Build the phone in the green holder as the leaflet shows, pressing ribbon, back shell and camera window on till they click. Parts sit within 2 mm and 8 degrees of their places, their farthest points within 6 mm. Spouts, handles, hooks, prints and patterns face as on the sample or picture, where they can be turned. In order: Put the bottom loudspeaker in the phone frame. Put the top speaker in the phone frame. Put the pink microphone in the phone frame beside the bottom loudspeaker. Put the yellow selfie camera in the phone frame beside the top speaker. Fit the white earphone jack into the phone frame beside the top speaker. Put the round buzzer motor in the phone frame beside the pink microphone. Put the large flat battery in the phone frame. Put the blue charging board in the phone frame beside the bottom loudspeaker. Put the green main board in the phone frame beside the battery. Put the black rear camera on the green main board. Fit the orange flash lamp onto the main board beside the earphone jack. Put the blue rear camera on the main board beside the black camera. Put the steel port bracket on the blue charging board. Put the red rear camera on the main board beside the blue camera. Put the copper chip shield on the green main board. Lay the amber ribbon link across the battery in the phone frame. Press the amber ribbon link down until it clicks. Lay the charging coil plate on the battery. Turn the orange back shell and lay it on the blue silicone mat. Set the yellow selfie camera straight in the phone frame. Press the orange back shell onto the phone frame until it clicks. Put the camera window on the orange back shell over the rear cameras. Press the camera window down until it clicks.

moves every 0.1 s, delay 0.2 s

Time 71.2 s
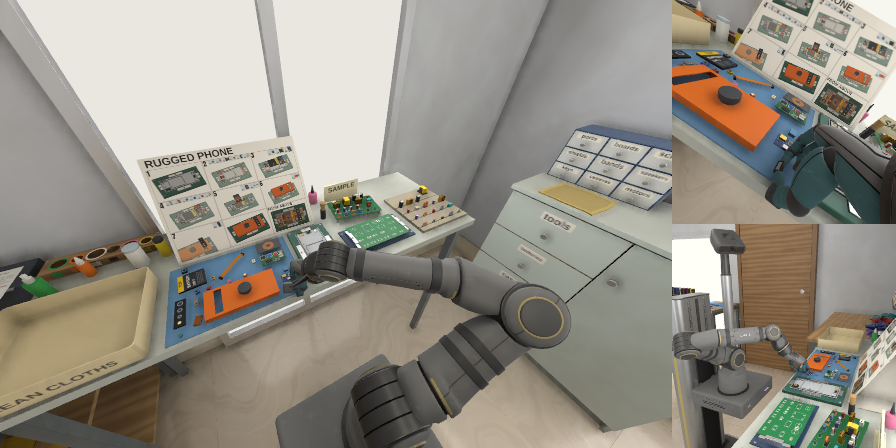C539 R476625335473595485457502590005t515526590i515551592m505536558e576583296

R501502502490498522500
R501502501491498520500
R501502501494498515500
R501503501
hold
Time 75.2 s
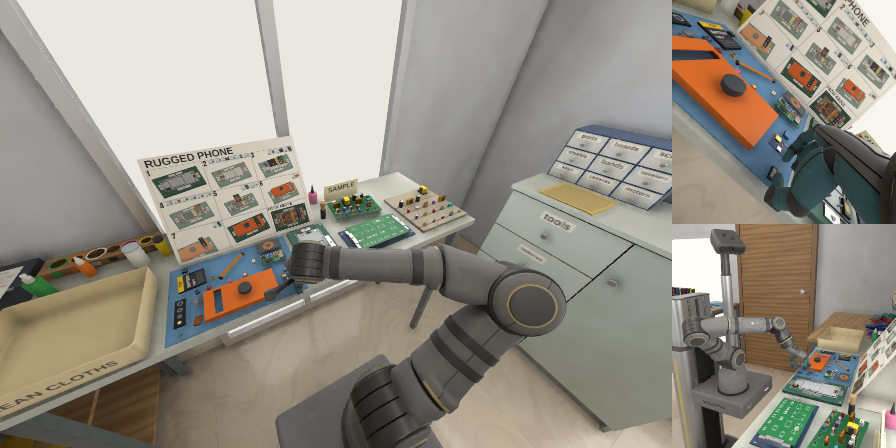C539 R476622336500600500458500591009t515524590i515555591m505536562e567572296

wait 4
R500506501
R501510501
R501512501
R501510500
hold
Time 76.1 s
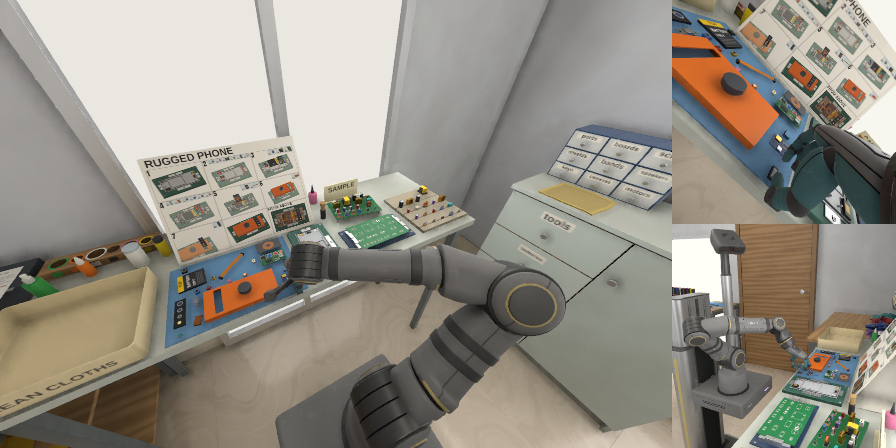C539 R476623336500600500457500591009t515524590i515555591m505536562e566571296

hold
hold
hold
Rt500502500i500497500
Rt500505500i500495500
hold
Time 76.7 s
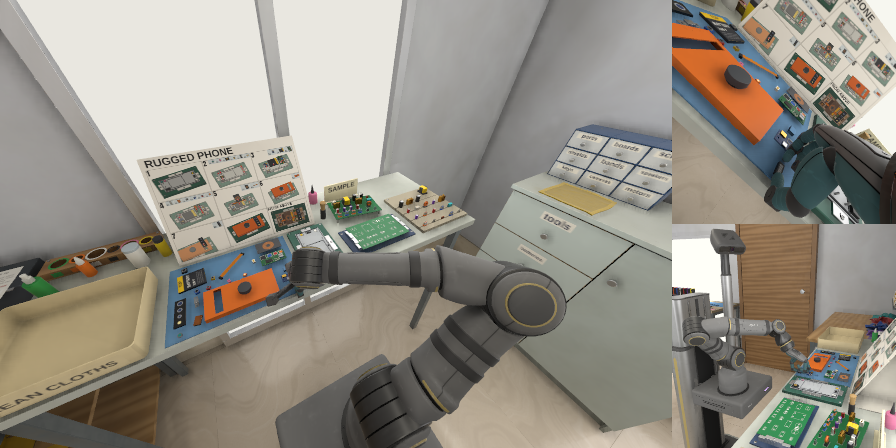C539 R477625336500600500458500591009t515524590i515555591m505536562e567571296

Ri501495500
Rt500498500i500499500
Rt500499499i500498499m500500498
Ri500498498
Rt500502499i500497499m500500497
hold
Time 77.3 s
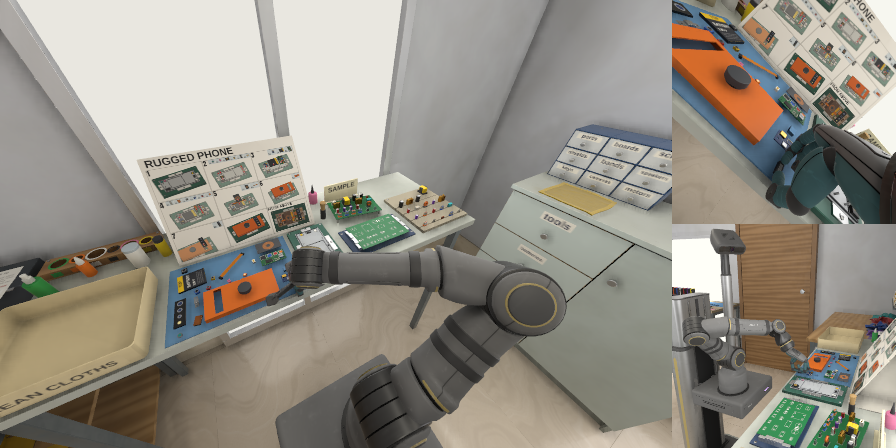C539 R477625336500600500458500591005t514526590i515551592m505536562e567571296

Rm500500498
Rm500500498
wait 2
R500498502500497500500
R500495505500494500500
R500491512500487500500
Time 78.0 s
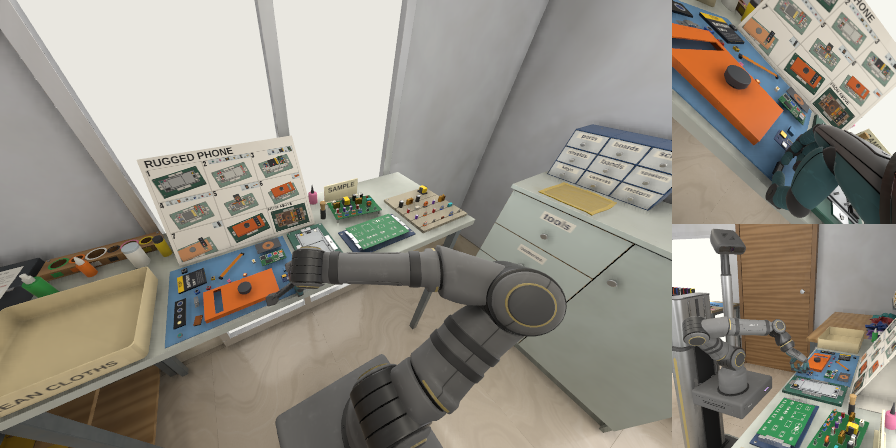C539 R477625336500600500458500591005t514526590i515550592m505536558e567571296

R500488519500481500500
R501489526500476500500
R501490529500474500500
R502493531500474500500
R502494532500473500500
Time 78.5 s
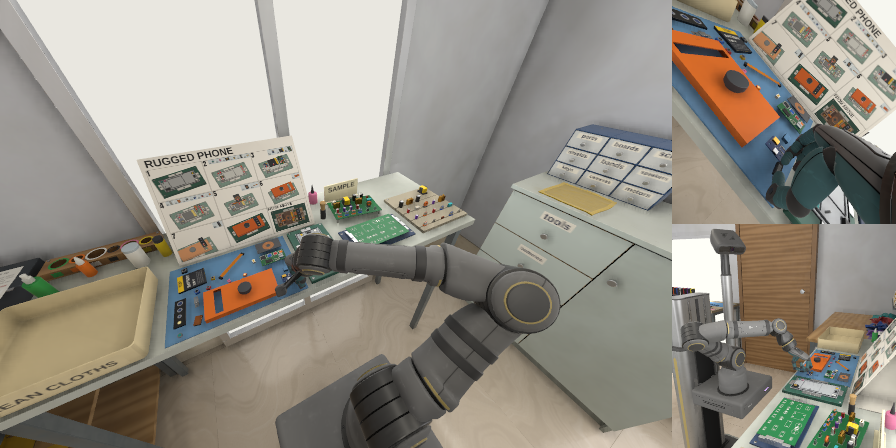C539 R477622341500600500442500582005t514526590i515550592m505536558e569576299

R502496532500473500500
R501497532500473500500
R501498532500473500500
R501498532500474500500
R501498532500474500500e485527530
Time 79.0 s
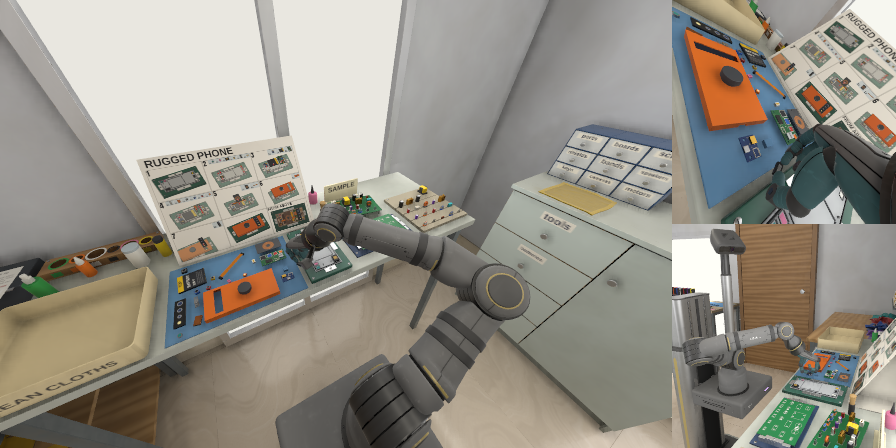C539 R477619353500600500417500556005t514526590i515550592m505536558e571587309

R501498532501474500500
R501499532501473500500
R502500532501473500500
R501500532500473500500
R502500532500473500500
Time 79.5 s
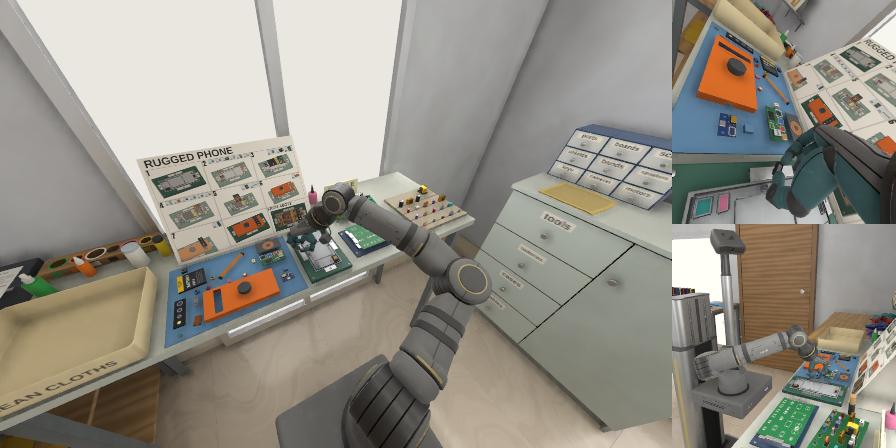C539 R478618366500600500402500520005t514526590i515550592m505536558e563598322

R501500532500473500500
R501501532500473500500
R501502532501474500500
R501503531501474500500
R501503525501477500500
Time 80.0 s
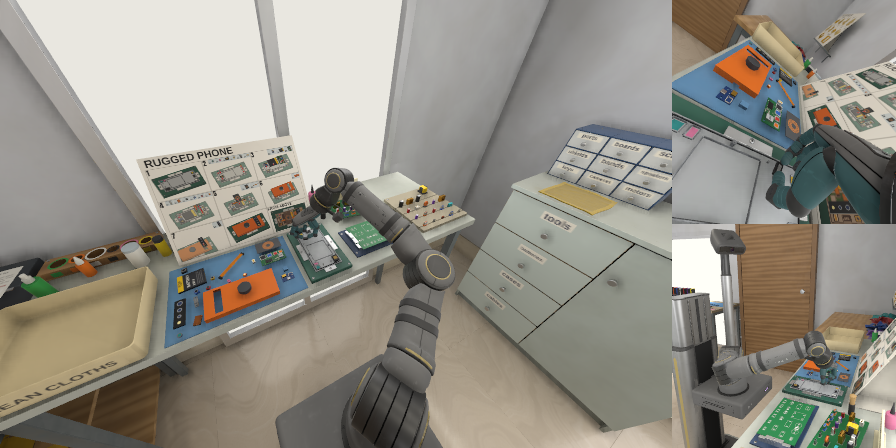C539 R478618377500600500401500487005t514526590i515550592m505536558e552601330

R501503518500481500500
R501502510500488500500
hold
hold
R500500500501499499500
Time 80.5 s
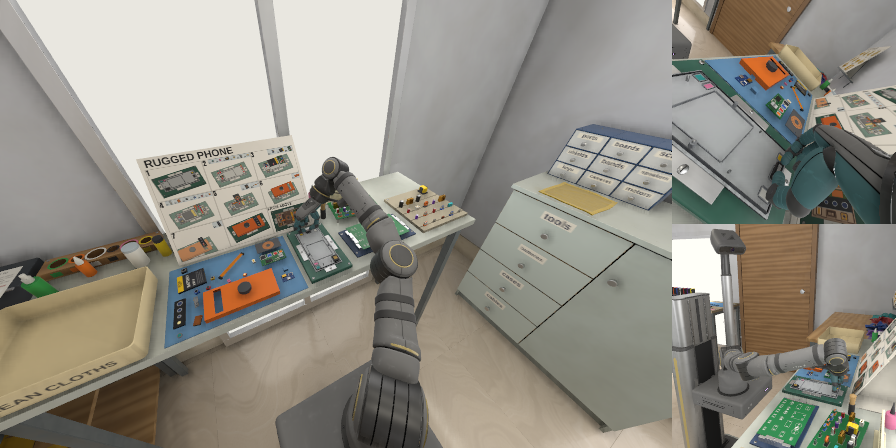C539 R475619388500600500409499459005t514526590i515550592m505536558e531599336

hold
hold
hold
hold
hold
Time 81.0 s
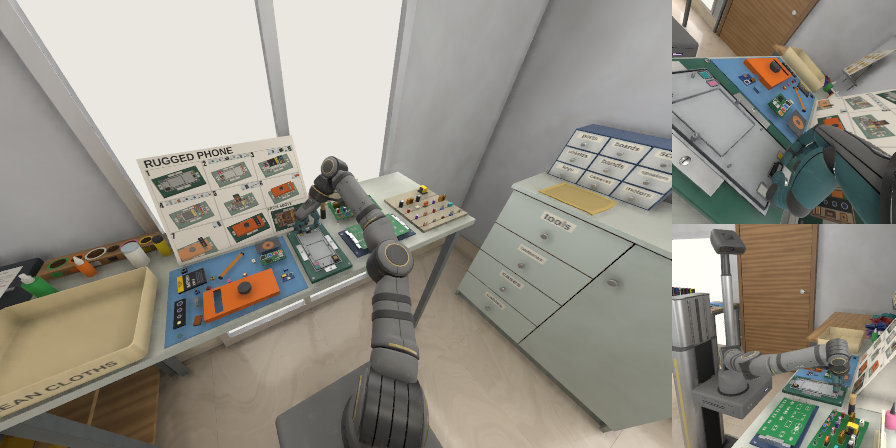C539 R475619388500600500410500457005t514526590i515550592m505536558e529599336

hold
hold
hold
R500499499
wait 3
R500501500499502501500
R500503500499504501500
R501504501
R501504501
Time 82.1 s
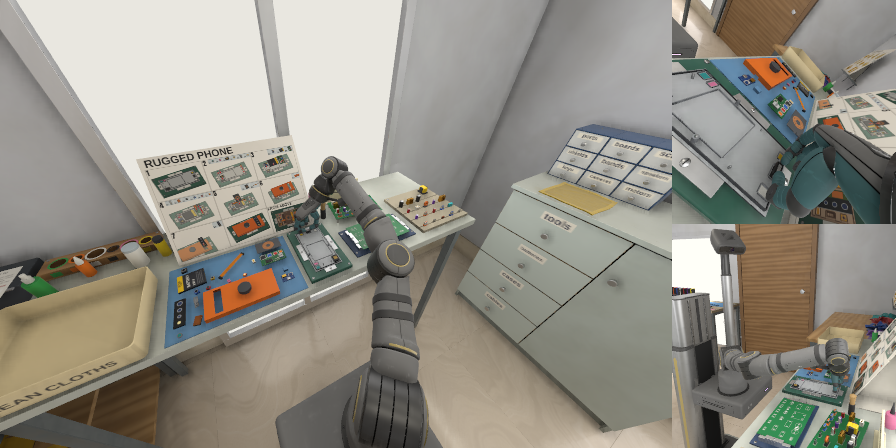C539 R475620388500600500409500458005t514526590i515550592m505536558e530599336

hold
R500501500
hold
Rt501503499
hold
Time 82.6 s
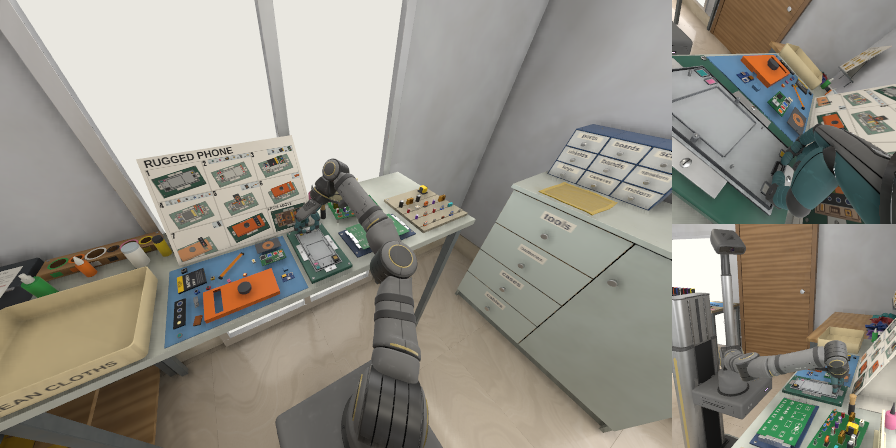C539 R475621388500600500408499460005t514526590i515550592m505536558e531600336

hold
Rt500501500i500499500
Rt499500500i500499500
Rt500499500i500501500
Rt500498500i500502500
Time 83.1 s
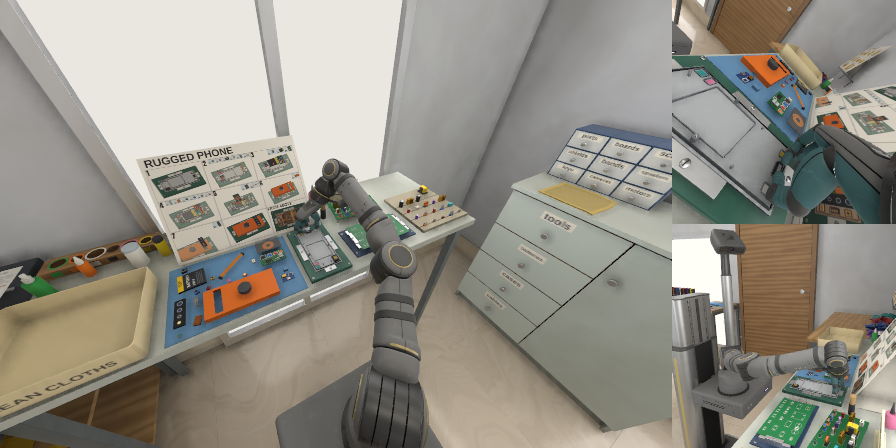C539 R475621388500600500408499460005t514526590i515550592m505536558e531600336

Rt500497500i500503500
Rt500499500i499503500m500500502
Rm500500503
Rm500500504
hold
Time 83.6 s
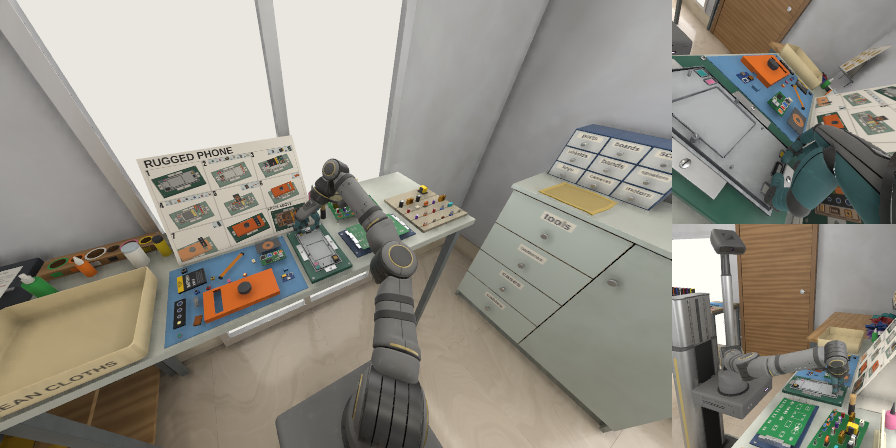C539 R475621388500600500408499460008t514524590i515554592m505536559e531600336

hold
R500496500
R499493499
R495491495500499500500m500500501
R489492489500498500500e500500500
R479493479500495500500e500502501
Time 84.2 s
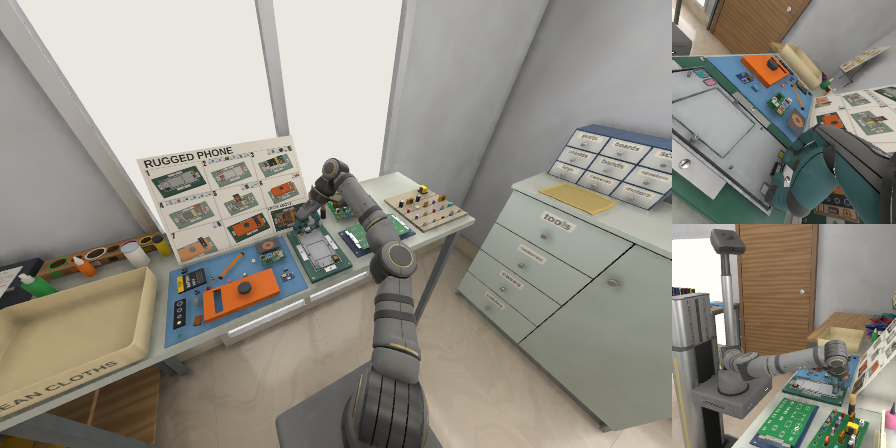C539 R475620388499600500408499460008t514524590i514554592m505536562e531599336

R469495469500494500500e501503502
R459496460500492500500e500503501
R452497454500492500500e497502501
R448498450500491500500e491502502
R447500449500491500500
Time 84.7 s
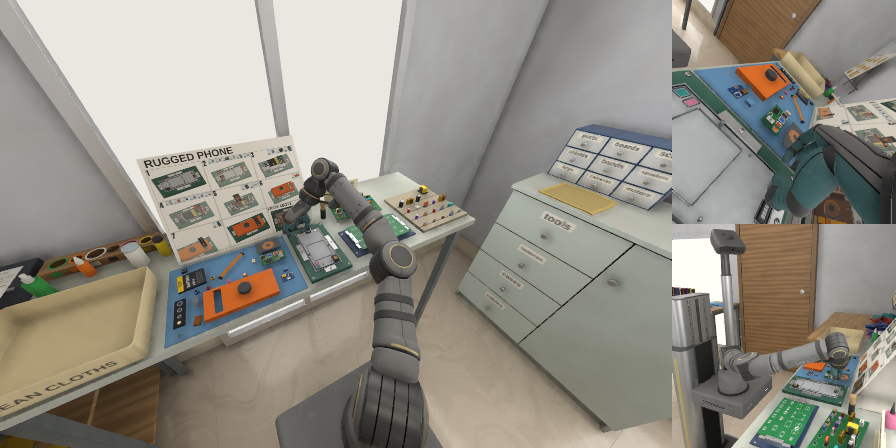C539 R465617378500600500411500454008t514524590i514554592m505536562e531600336

R447501448500491500500
R447502448500491500500
R447503448500491500500e473500502
R448504449500491501500
R454505455500491501500
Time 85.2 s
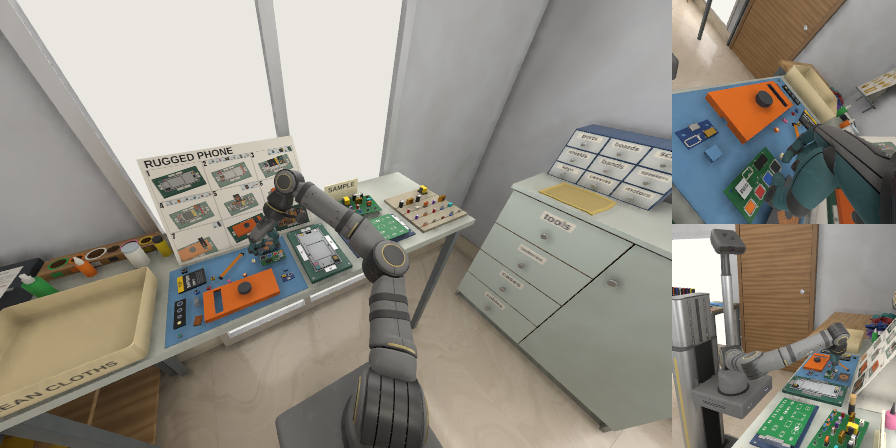C539 R446618360501600500417501445008t514524590i514554592m505536562e526600337

R462506462500492501500
R473506473499493500500
R483506483499494500500
R491505492
hold
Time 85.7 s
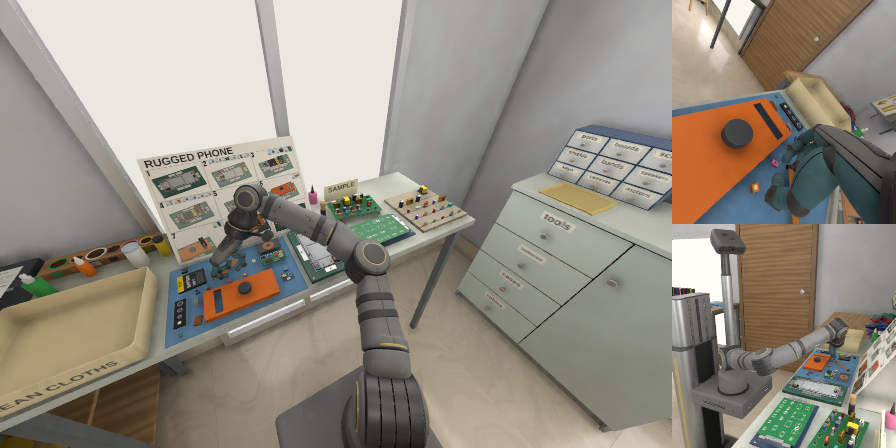C539 R429620343500600500424500435008t514524590i514554592m505536562e516599337

R499501499500499501500
hold
hold
hold
hold
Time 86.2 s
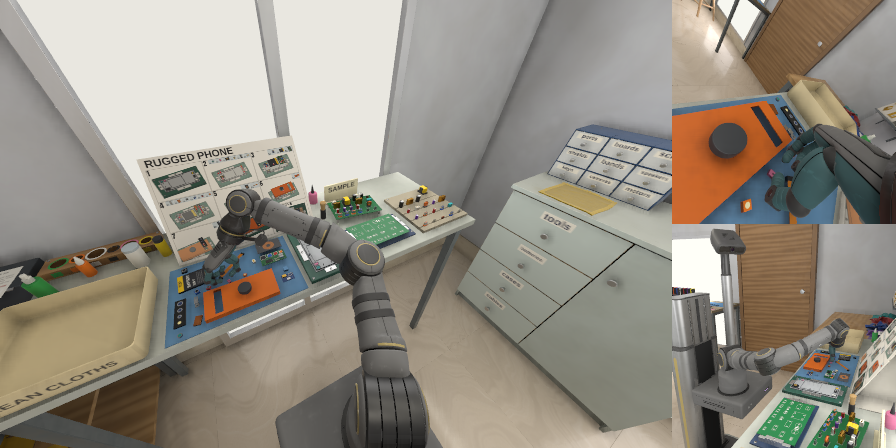C539 R426621341500600500426500433008t514524590i514554592m505536562e514600337

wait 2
R501504501500498500500t500501500i500498499
R501508501500497499500t501502499i501497498m500500498
R501510502t500501500i500499499m500501500
R501508501t500502499i500498499m500500499
R501505501t500501500m500500498
hold
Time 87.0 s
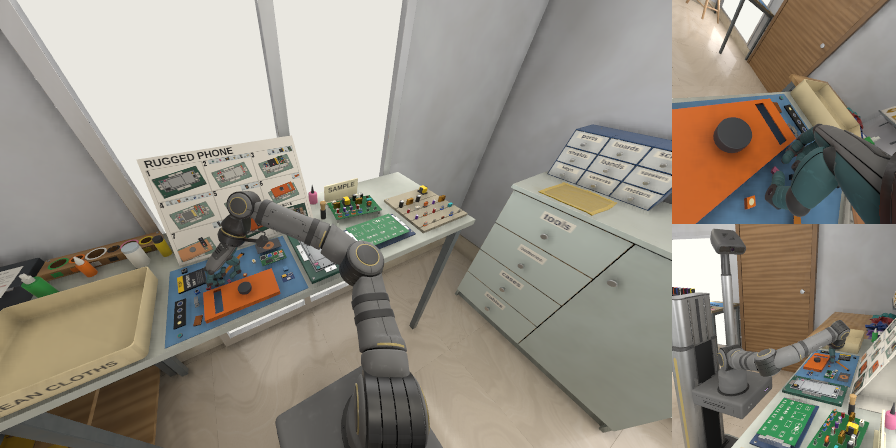C539 R427623341500600500428500431006t515526590i515552591m505536561e513601337

Rt500501500i500499500m500500497
Rt500499501i500500501m500500502
Rt500501500i500499500m500500501
Rt500500501i500501501m500500502
Rt500505500i500496500m500500502
hold
Ri500495500
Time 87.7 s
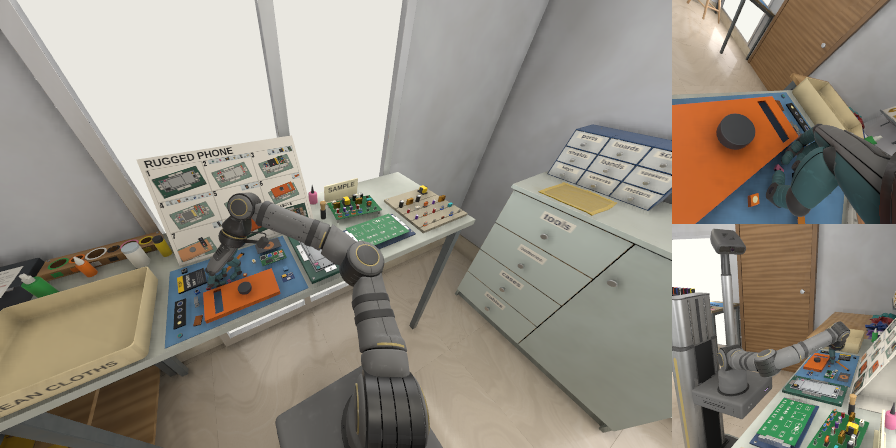C539 R427624341501600500428500431004t515527590i515551591m505536561e513601337

Rt500503500i500495500
Rt500503500
Rt500498500i500499500
Rt500501498i500498498m500501499
Rm500500498
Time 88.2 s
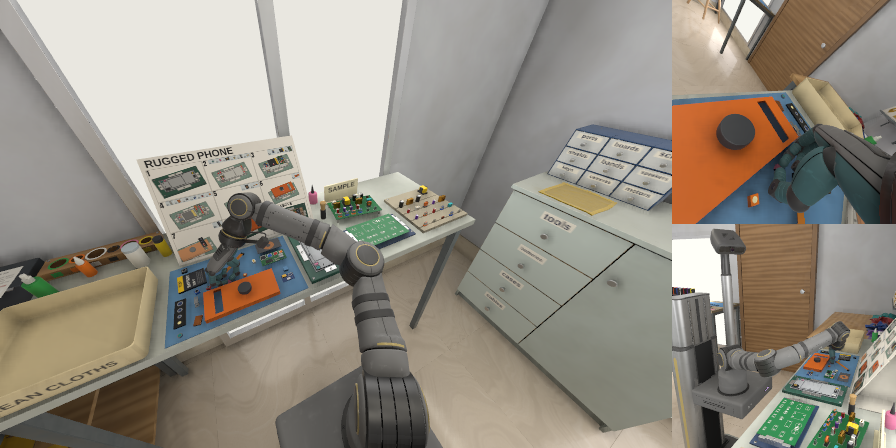C539 R431625340501600500428500431000t514531591i515546592m505536562e517602336

Rt501503499i501497499m500500497
Rm500500497
hold
Rm500500498
hold
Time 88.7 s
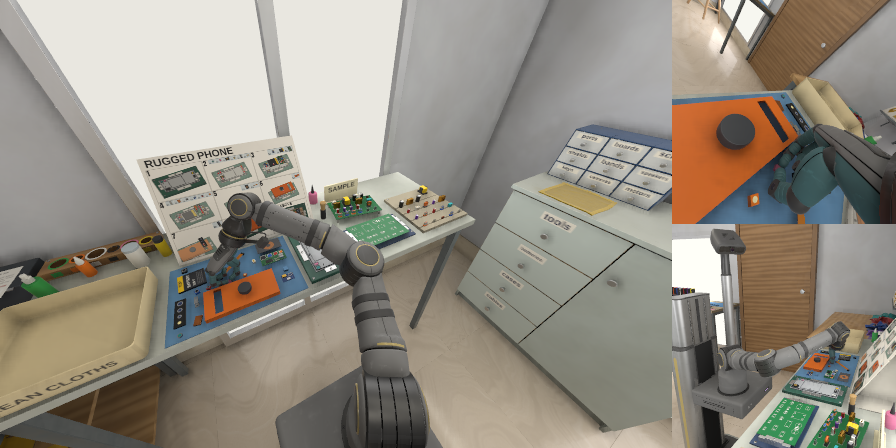C539 R431625340501600500428500431000t515530591i516546592m506536558e517602336

hold
R501497500500503500500
R503494501500506500500
R509489502501513501500e517496501
R516486504501519501500
R522486505500523501500
R526488506500525500500
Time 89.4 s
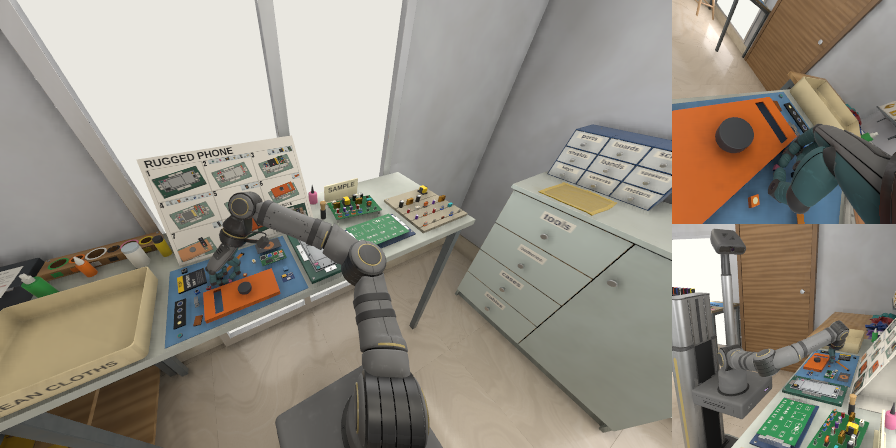C539 R427623341501600500425500434000t515530591i516546592m506536558e515600337

R527491506499526500500
R528492507500526500500
R528493506500526500500e541491489
R528494506500526500500
R528495506500526500500
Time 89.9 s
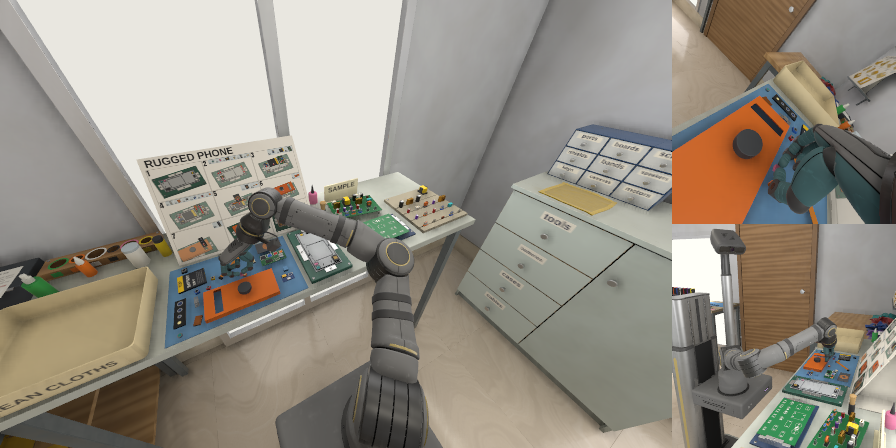C539 R442619343500600500406500466000t515530591i516546592m506536558e538596333

R529496507500526500500
R529497507500525500500
R529497507500525500500
R529498507500526500500
R529498507500526500500e529488476
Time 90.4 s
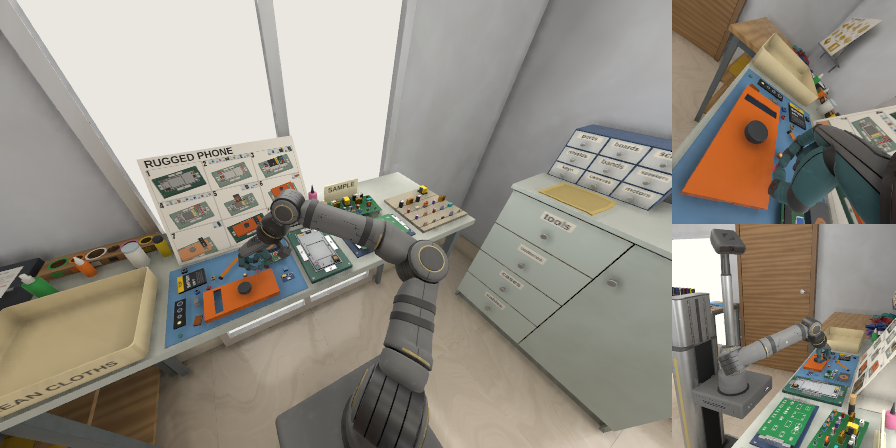C539 R451617345500600500400500497000t515530591i516546592m506536558e550593328

R529499507500526500500e527489475
R528499507500526500500e524489475
R528499507500526500500
R528499506500526500500
R529500507500526500500
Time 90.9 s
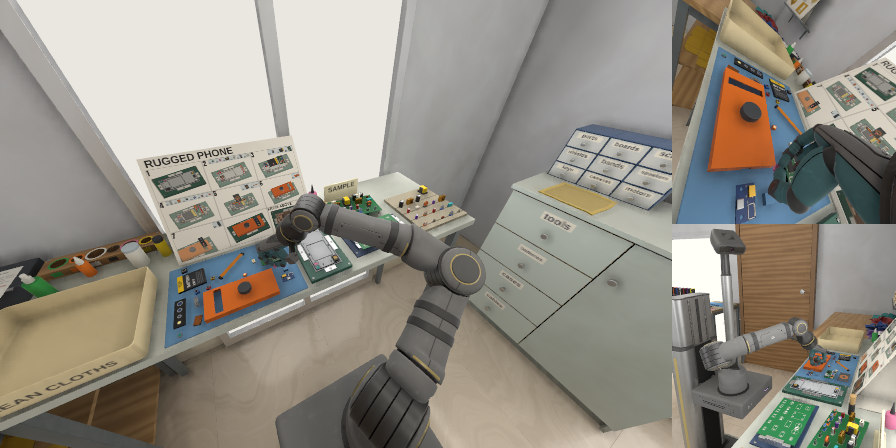C539 R463617348500600500405500531000t515530591i516546592m506536558e561588319

R529501507500526500500
R529501507500526500500
R528501507500526500500
R528502507500526500500
R528503507500526500500
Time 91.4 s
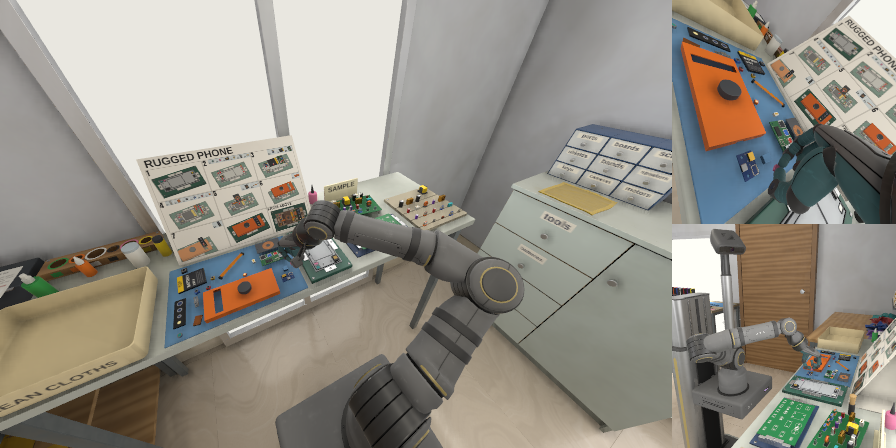C539 R474617350500600500422500562000t515530591i516546592m506536558e568582308

R528504507500526500500e506490477
R527505506500525500500
R522507505500522500500
R515507504500519500500
R508505503
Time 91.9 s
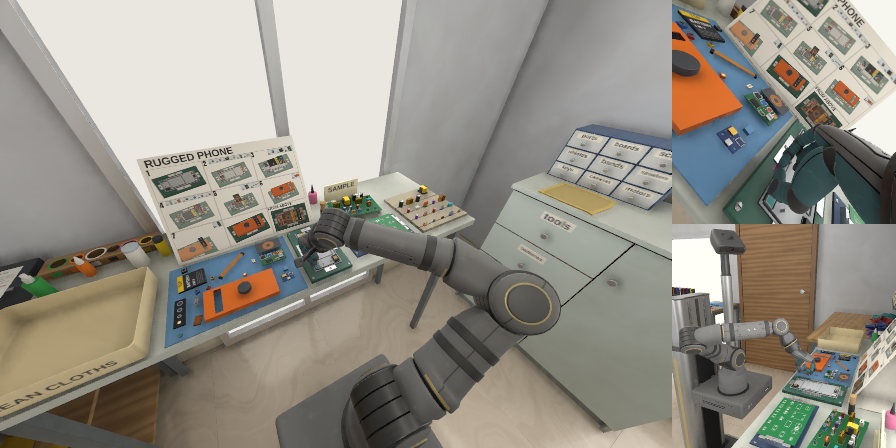C539 R486618353500600500451499587000t515530591i516546592m506536558e572577296

hold
hold
R501500500500501500500
R500500500
hold
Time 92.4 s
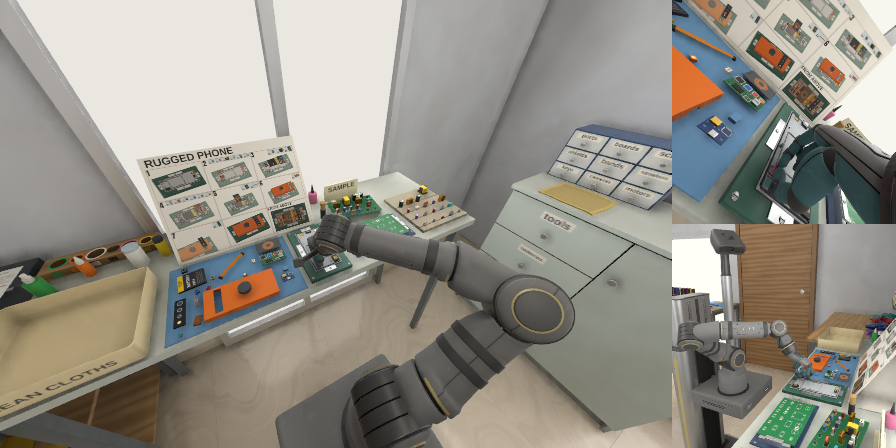C539 R489620354500600500463499593000t515530591i516546592m506536558e571575295

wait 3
R500502501500499499500
R500504501499498499500
R499505501
R499504501
hold
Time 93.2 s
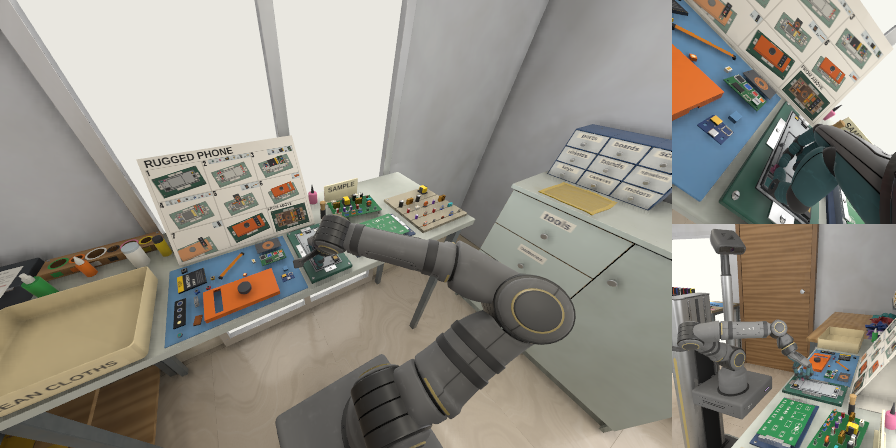C539 R489620354500600500462500593000t515530591i516546592m506536558e571575295

R500501500
hold
hold
hold
Rt501502499i500498499
Rt500501500i500499500
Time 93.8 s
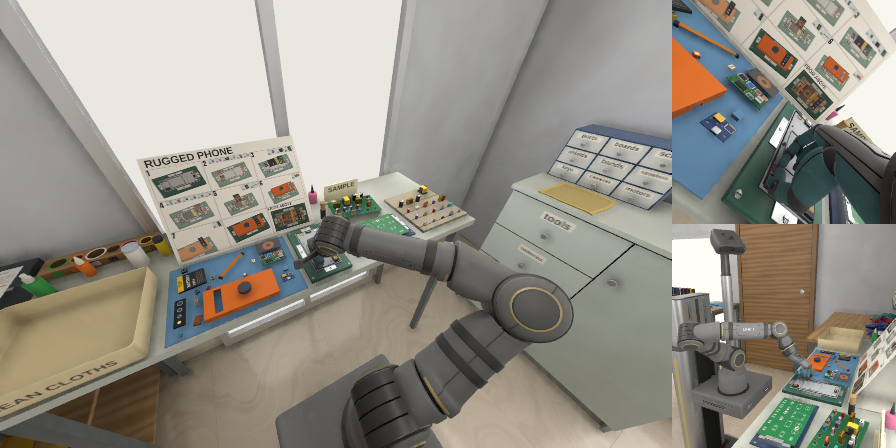C539 R489621354500600500462500592000t515530591i516546592m506536558e571575295

Rt500499500i500501500
Rt500498500i500502500
Rt500497500i500503500
Rt500496500i499506500m500500502
Rt500498500m500500503
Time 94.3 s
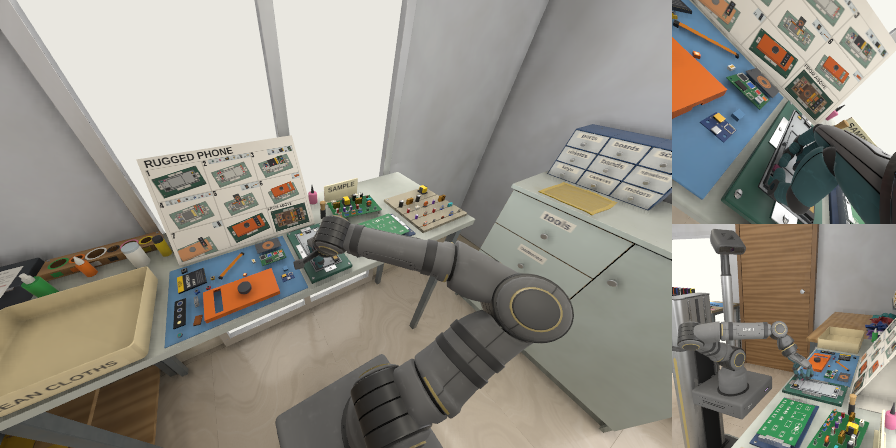C539 R489621354500600500462500592000t515529591i516547592m506536558e571575295

Rm500500504
hold
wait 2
Rm500500501
hold
hold
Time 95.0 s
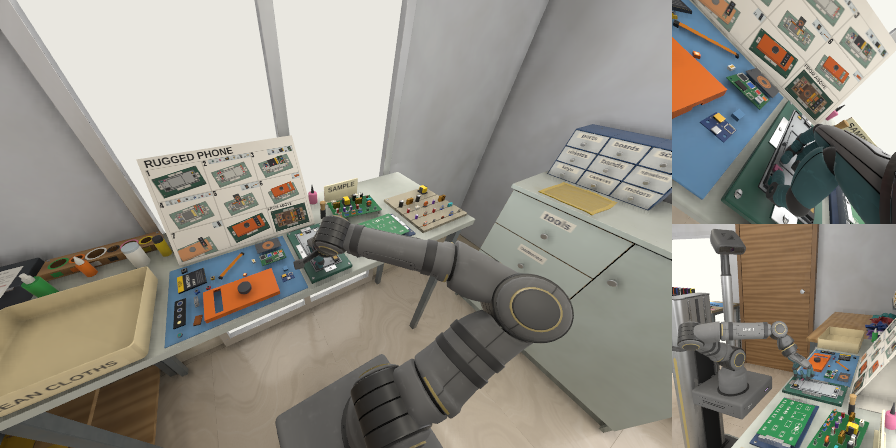C539 R489621354500600500462500592005t515527591i515552592m506536562e571575295

R500497501
R499493500
R493492500
R484492498
R470494496
R456495494
R446496492
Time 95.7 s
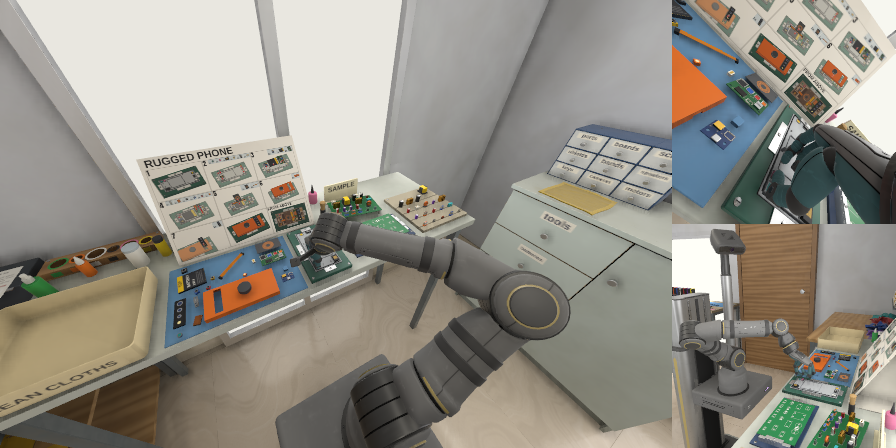C539 R486619353500600500462500592005t515527591i515552592m506536562e569574296

R440498491500499501500
R438498490
R438499491
R438500491501499500500e444481510
R438500491e443485509
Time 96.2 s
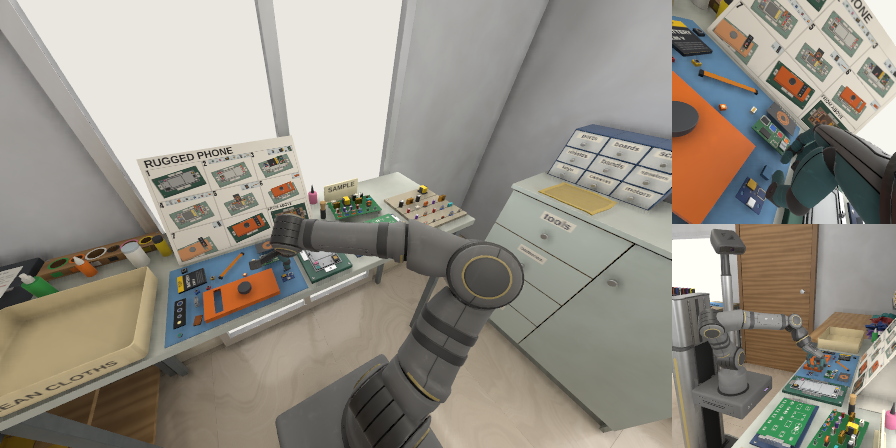C539 R465618350500600499461501592005t515527591i515552592m506536562e554565302

R438501490e443490509
R438501490500499501500e444496509
R438502490e445502512
R439503490e447509515
R443504491e451513516
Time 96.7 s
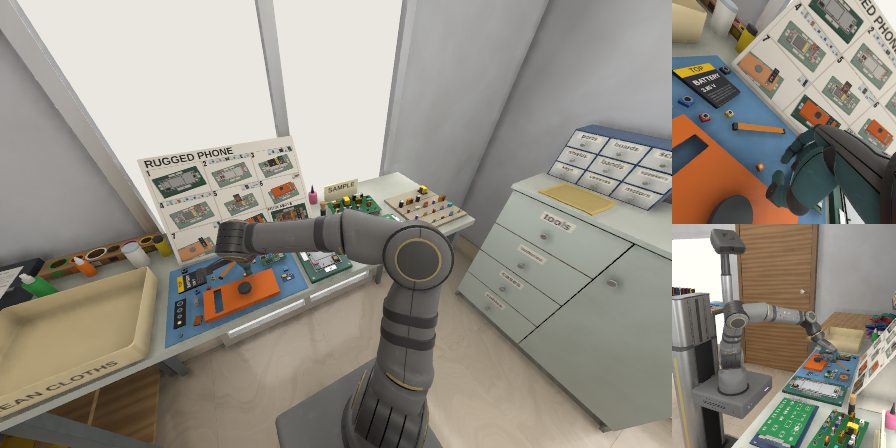C539 R439619346501600500460501592005t515527591i515552592m506536562e527560306

R451506492501499500500e457516515
R463507494
R476507496
R488505498500499501500
hold
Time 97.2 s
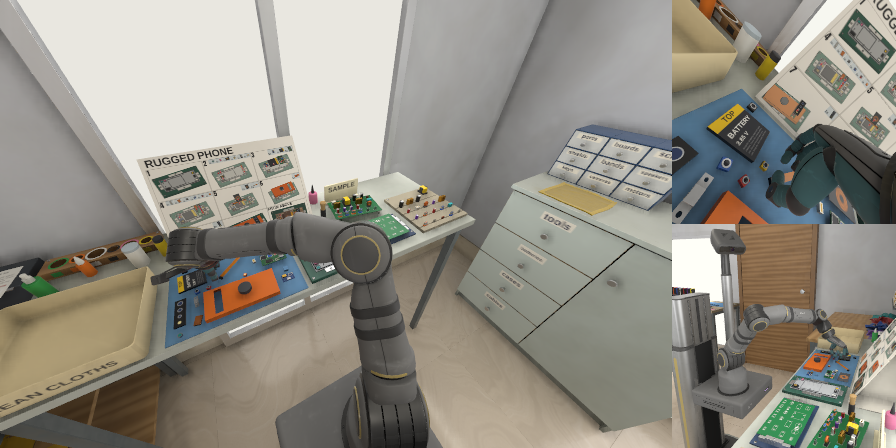C539 R422620343501600500460500592005t515527591i515552592m506536562e513564311

hold
hold
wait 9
R501504501
R502509501500501500500
R502511501
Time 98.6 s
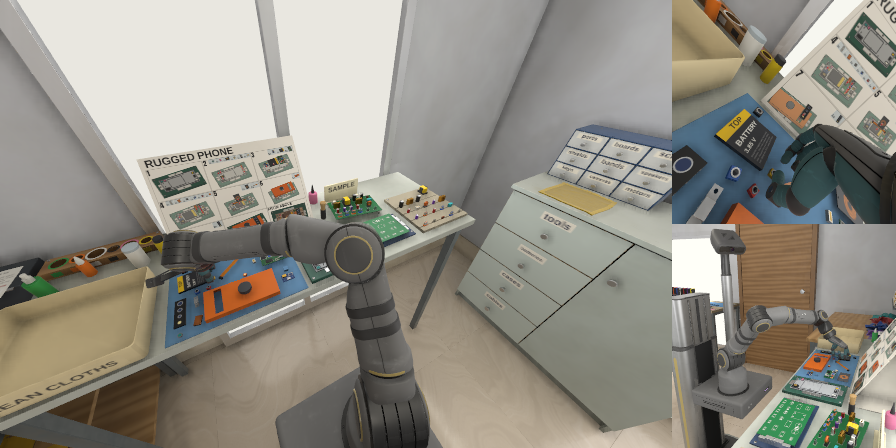C539 R419621343500600500459500591005t515527591i515552592m506536562e511565312

R501509500
hold
hold
hold
hold
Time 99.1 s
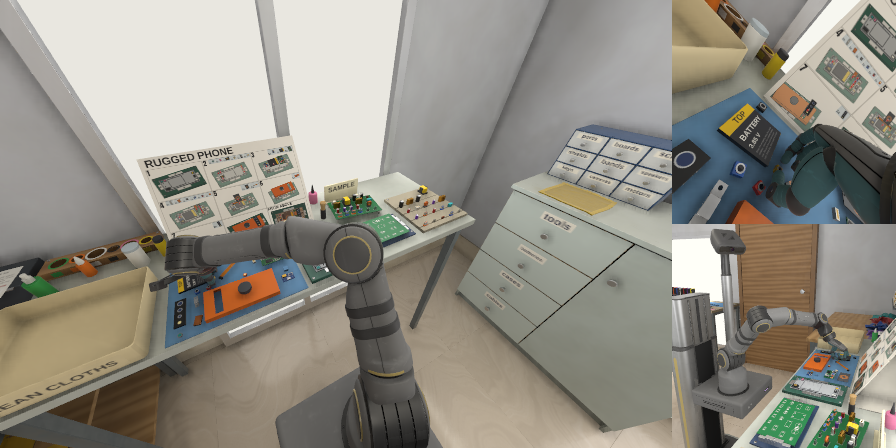C539 R420625343500600500460500592005t515527591i515552592m506536562e510566312

Rt500505500i500494500
hold
hold
Rt500503500i501494499
Rt500500499i501497498m500500499
Rm500500498
